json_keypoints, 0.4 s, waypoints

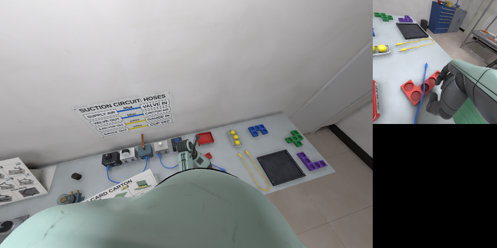R 438 36 107, 32 6 -95, -34 -93 -17, 13, tips 22 34 128, 23 79 130, 8 53 90, -13 49 79. Base. Head 20 55. Camera 98 25 993, 54 20 -82, 35 -94 0
{"arm": {"points": [399.8, 28.5, 220.8, 443.6, 51.1, 110.1, 432.3, 20.3, 104.3], "thumb": [22.5, 33.5, 128.3], "index": [23.3, 79.1, 130.4], "middle": [8.2, 52.7, 89.5], "ring": [-13.5, 48.7, 79.3]}, "base": [0.0, 0.0, 0.000], "head": [0.353, 0.953]}

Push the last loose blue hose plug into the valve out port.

{"arm": {"points": [411.3, -62.5, 210.0, 463.2, -53.8, 100.8, 440.8, -77.4, 93.4], "thumb": [22.4, 33.3, 128.3], "index": [23.4, 79.2, 130.4], "middle": [8.2, 52.4, 89.1], "ring": [-13.5, 48.5, 79.1]}}
